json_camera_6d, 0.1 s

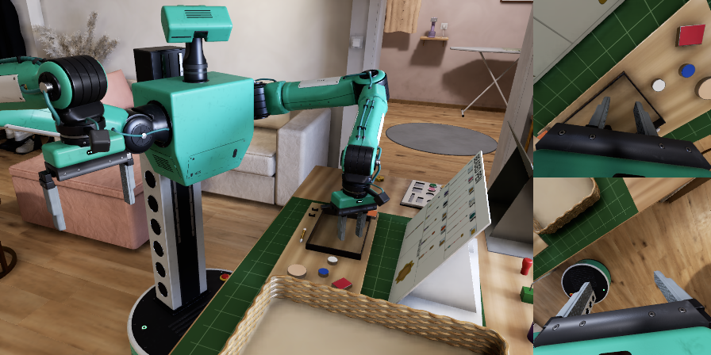R -283 51 675, -1 92 40, -67 29 -68, 110. L 221 148 1073, -2 91 41, -94 12 -31, 43. Base. Camera 624, 1 -92 -40
{"right": {"position": [-0.283, 0.051, 0.675], "rotation": [0.741, 0.277, -0.611, -0.671, 0.292, -0.682], "gripper": 0.110}, "left": {"position": [0.221, 0.148, 1.073], "rotation": [0.336, 0.390, -0.857, -0.942, 0.123, -0.313], "gripper": 0.043}, "base": [0.000, 0.000, 0.000]}

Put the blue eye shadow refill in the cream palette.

{"right": {"position": [-0.283, 0.051, 0.675], "rotation": [0.741, 0.276, -0.612, -0.671, 0.291, -0.682], "gripper": 0.110}, "left": {"position": [0.190, 0.164, 1.035], "rotation": [0.344, 0.390, -0.854, -0.939, 0.127, -0.321], "gripper": 0.043}, "base": [0.000, 0.000, 0.000]}
